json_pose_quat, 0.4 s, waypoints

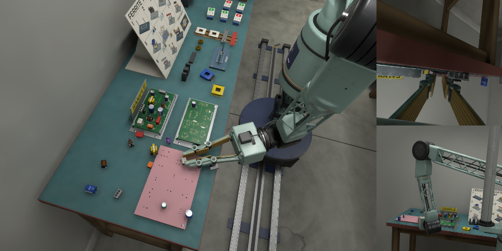R 456 688 28, 86 49 -16, -50 87 0, 20. Base. Camera 418 1045 772, 9 -54 -84, -96 -28 7
{"arm": {"position": [0.456, 0.688, 0.028], "rotation": [0.626, -0.196, 0.736, 0.166], "gripper": 0.020}, "base": [0.000, 0.000, 0.000]}

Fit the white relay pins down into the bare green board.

{"arm": {"position": [0.457, 0.686, 0.042], "rotation": [0.613, -0.190, 0.748, 0.167], "gripper": 0.000}}
